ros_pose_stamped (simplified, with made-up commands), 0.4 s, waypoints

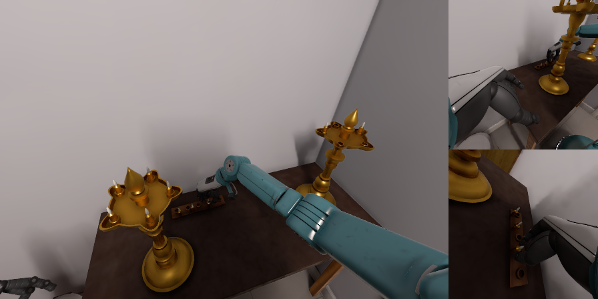R 597 -108 39, 0 0 -100, 50 87 0, 8, tips 15 30 125, 15 64 126, 7 43 74. L 362 315 149, -18 -65 -74, -96 26 0, 48, tips 15 -4 125, 15 -90 126, 6 -44 74. Base. Head -18 38. Camera 145 -27 652, 75 -24 -62, -31 -95 0
right_pose: {position: {x: 0.5968, y: -0.1075, z: 0.0394}, orientation: {x: 0.258, y: 0.966, z: -0.002, w: 0.001}}
right_gripper: {position: 0.0084}
right_thumb: {thumb_x: 0.0151, thumb_y: 0.0302, thumb_z: 0.1246}
right_index: {index_x: 0.0150, index_y: 0.0641, index_z: 0.1255}
right_middle: {middle_x: 0.0067, middle_y: 0.0431, middle_z: 0.0739}
left_pose: {position: {x: 0.3616, y: 0.3152, z: 0.1491}, orientation: {x: 0.567, y: -0.742, z: 0.216, w: 0.286}}
left_gripper: {position: 0.0476}
left_thumb: {thumb_x: 0.0152, thumb_y: -0.0041, thumb_z: 0.1246}
left_index: {index_x: 0.0152, index_y: -0.0896, index_z: 0.1257}
left_middle: {middle_x: 0.0063, middle_y: -0.0439, middle_z: 0.0743}
base: {forward: 0.0000, left: 0.0000, turn_left: 0.000}
head: {pan: -0.313, tilt: 0.663}

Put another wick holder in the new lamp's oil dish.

right_pose: {position: {x: 0.5966, y: -0.1076, z: 0.0338}, orientation: {x: 0.259, y: 0.966, z: -0.002, w: 0.001}}
right_gripper: {position: 0.0000}
right_thumb: {thumb_x: 0.0152, thumb_y: 0.0379, thumb_z: 0.1246}
right_index: {index_x: 0.0165, index_y: 0.0547, index_z: 0.1256}
right_middle: {middle_x: 0.0066, middle_y: 0.0435, middle_z: 0.0737}
left_pose: {position: {x: 0.3616, y: 0.3151, z: 0.1492}, orientation: {x: 0.567, y: -0.742, z: 0.216, w: 0.286}}
left_gripper: {position: 0.0478}
left_thumb: {thumb_x: 0.0151, thumb_y: -0.0042, thumb_z: 0.1246}
left_index: {index_x: 0.0152, index_y: -0.0898, index_z: 0.1257}
left_middle: {middle_x: 0.0063, middle_y: -0.0439, middle_z: 0.0745}
